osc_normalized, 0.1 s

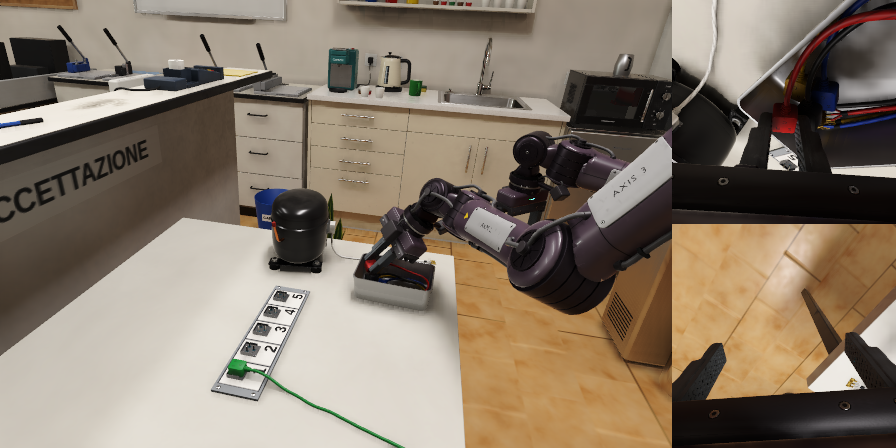R 510 -40 105, 0 0 -100, 0 100 0, 110. L 617 258 59, 41 41 -81, -91 16 -38, 21. Camera -52 745 537, 78 -45 -43, -48 -87 5

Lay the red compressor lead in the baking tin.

[0.005, -0.001, -0.001, 0.000, 0.000, 0.000, -1.00, 0.004, -0.004, -0.001, 0.000, 0.000, 0.000, 0.42]
